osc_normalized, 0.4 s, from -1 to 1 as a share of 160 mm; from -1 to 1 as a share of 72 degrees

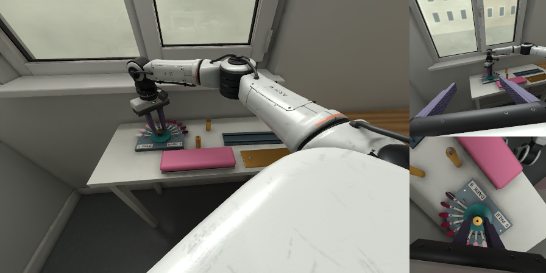R 608 -184 53, 0 1 -100, -10 100 1, 35. L 327 237 367, 70 -64 -32, -67 -74 2, 128. Base. Head -40 45. Camera 133 -52 463, 55 -45 -71, -64 -77 0

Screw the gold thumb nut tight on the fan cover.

[0.000, 0.000, 0.000, 0.001, 0.000, 0.004, 1.00, 0.000, 0.000, 0.000, 0.000, 0.000, 0.000, -1.00, 0.000, 0.000, 0.000, 0.000, 0.000]
